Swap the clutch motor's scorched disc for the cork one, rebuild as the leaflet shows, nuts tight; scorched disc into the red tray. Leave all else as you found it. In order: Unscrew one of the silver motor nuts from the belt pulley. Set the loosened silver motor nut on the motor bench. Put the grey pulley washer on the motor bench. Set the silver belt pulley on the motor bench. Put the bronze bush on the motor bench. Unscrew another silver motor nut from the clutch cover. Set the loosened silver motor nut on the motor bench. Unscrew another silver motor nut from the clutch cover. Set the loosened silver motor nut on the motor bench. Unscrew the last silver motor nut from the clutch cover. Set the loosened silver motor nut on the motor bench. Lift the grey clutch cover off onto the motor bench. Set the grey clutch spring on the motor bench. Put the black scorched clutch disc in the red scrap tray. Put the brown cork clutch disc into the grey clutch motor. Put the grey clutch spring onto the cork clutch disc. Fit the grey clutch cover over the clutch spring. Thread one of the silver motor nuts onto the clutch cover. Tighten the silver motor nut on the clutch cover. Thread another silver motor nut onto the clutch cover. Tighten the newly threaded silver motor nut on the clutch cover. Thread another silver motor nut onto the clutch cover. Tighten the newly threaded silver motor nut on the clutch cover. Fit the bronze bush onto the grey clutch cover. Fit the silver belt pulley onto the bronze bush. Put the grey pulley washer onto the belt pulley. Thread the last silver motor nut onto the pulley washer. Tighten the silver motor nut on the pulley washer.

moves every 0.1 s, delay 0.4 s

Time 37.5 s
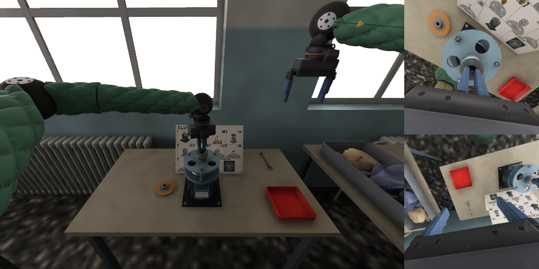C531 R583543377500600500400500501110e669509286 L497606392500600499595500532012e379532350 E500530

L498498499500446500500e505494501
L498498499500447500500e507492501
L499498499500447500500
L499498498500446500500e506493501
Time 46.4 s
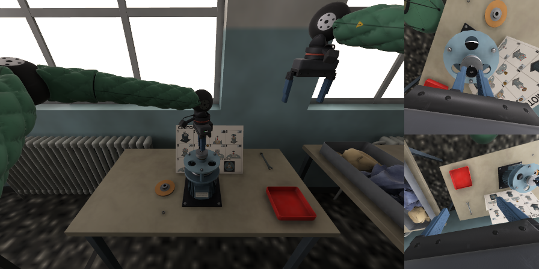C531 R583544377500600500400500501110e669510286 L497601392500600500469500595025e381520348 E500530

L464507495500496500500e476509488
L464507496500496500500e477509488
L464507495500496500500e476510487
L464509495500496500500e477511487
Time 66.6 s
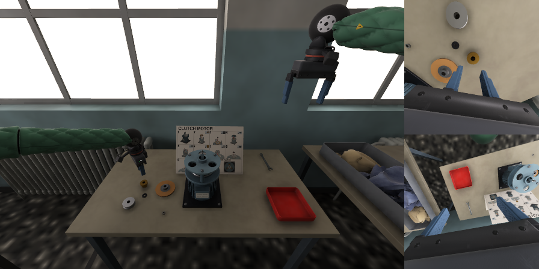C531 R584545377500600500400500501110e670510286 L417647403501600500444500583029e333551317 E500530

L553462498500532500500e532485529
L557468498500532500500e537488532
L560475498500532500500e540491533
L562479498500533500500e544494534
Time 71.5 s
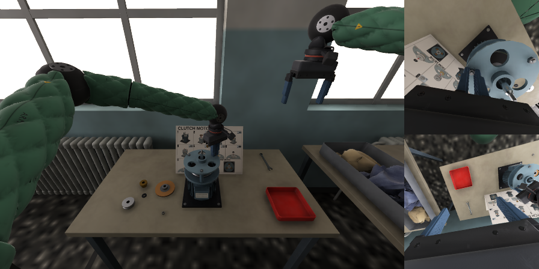C531 R583545377500600500400500501110e669510286 L513620402500600500423500436012e402523356 E500530

hold
hold
L500498499500501499510
L500498499500501499508
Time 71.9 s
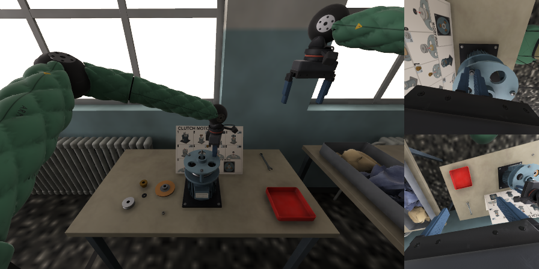C531 R583545377500600500400500501110e669510286 L513620402499600500481500402012e405518356 E500530

hold
hold
L499499499500504500500
L498499499500523500500e503511504
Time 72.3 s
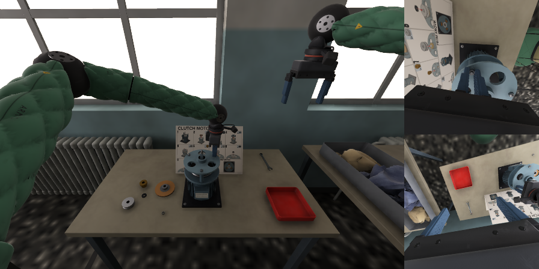C531 R583545377500600500400500501110e669510286 L513620402500600500482500402013e405518355 E500530

L498499499500543500500
L498499499500553500500e498521506
L499498499500554500500
L499499498500554500500e500518505
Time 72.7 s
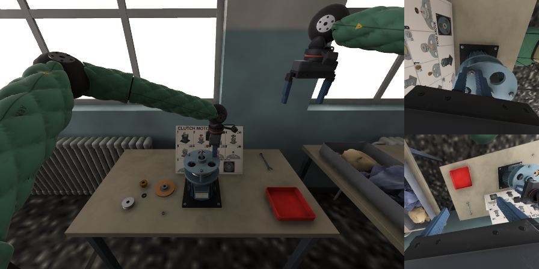C531 R583545377500600500400500501110e669510286 L513620402500600500479500402020e404518355 E500530

L500499498500554500500
L500498499500554500500e502518505
L499499499500554500500
L498499499500555500500e501516504
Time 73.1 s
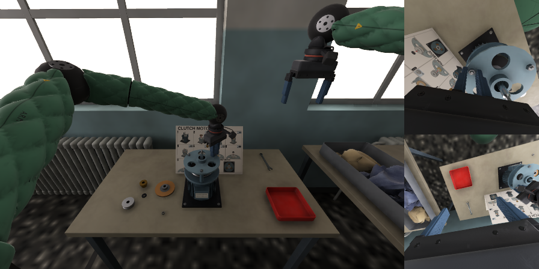C531 R583545377500600500400500501110e669510286 L513620402500600500426500433020e402524356 E500530

L498499499500554500500
L499498499500555500500e503515504
L500499499500554500500e504514504
L500499499500554500500e502513503
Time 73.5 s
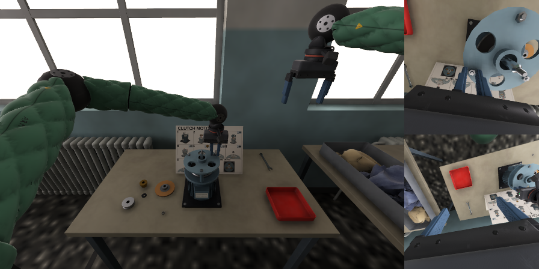C531 R583545377500600500400500501110e669510286 L513620402500600500402500520020e400529357 E500530

L499499498500554500500
L499498499500553500500e503512503
L499498499500554500500
L499499499500555500500e503513503
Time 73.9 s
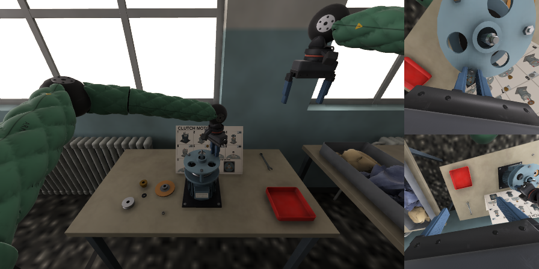C531 R583545377500600500400500501110e669510286 L513620402500600500449500586020e398533358 E500530

L499499499500555500500
L499498499500555500500e504511503
L499499498500554500500
L499498499500553499500e502510502
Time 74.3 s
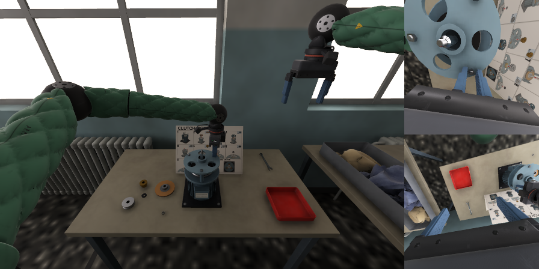C531 R583545377500600500400500501110e669510286 L513620402500600500528500596020e397537358 E500530

L499499499500555499500
L499498499501554500500e503509502
L499499499501555500500
L499498499500553500480e506509503
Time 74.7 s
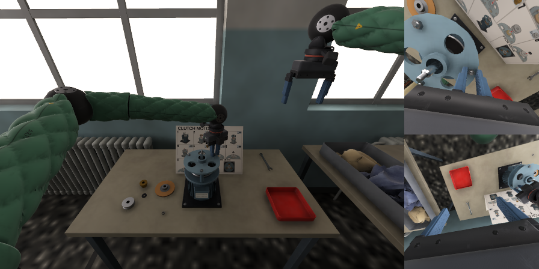C531 R583545377500600500400500501110e669510286 L513621401499600499590501543020e397541359 E500530

L499499498500536500500
hold
L499499499500502500500
L499499499500499500500
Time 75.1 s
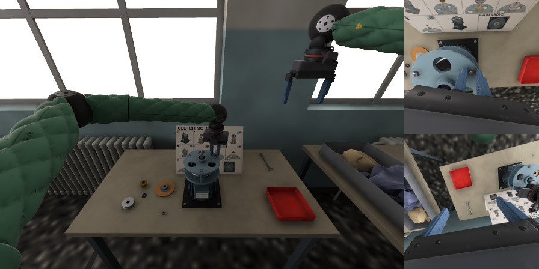C531 R583545377500600500400500501110e669510286 L513620402500600500596500472020e396543359 E500530

L499499499500481500500
L499499499500459500500e507500502
L499499499500448500500
L499499498500446500500e507499502
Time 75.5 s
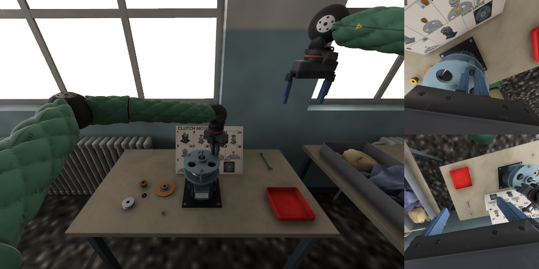C531 R583545377500600500400500501110e669510286 L513621402500600500576500435012e396544359 E500530

L499499498500446500500
L499499498500445500500e507498502
L499499498500445500500
L500499498500445500500e508497502
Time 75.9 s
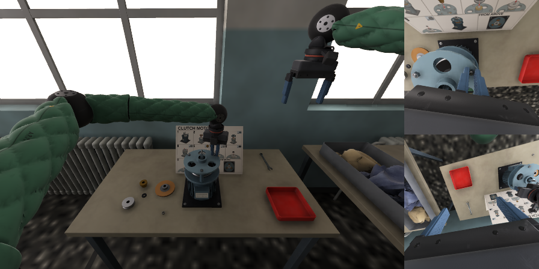C531 R583545377500600500400500501110e669510286 L513620402500600500598500481012e396543359 E500530

L500499499500446500500
L500499499500447499500e508498502
L500499499500447499500
L500499499500445500500e506496501
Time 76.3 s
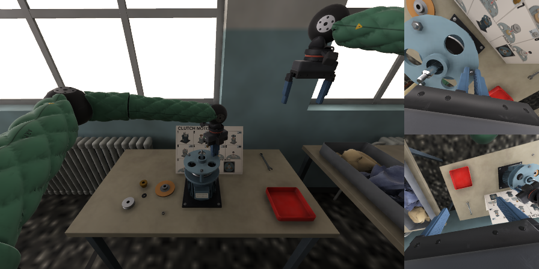C531 R583545377500600500400500501110e669510286 L513620402500600500586500551012e397540358 E500530

L500499499500446500500
L500499499501445500500e509496502
L500499499501446500500e507495501
L500499499500447499500e507495501
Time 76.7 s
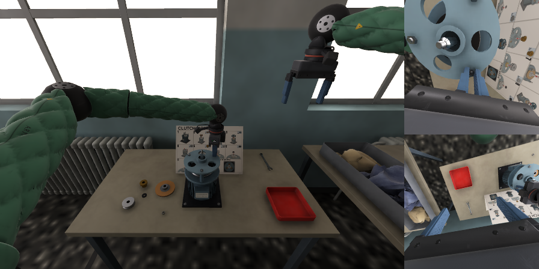C531 R583545377500600500400500501110e669510286 L513620402500600500510500599012e397537358 E500530

L500499499500446499500
L500499499500445500500e508495501
L500499499500446500500
L500499500501446500500e509494501
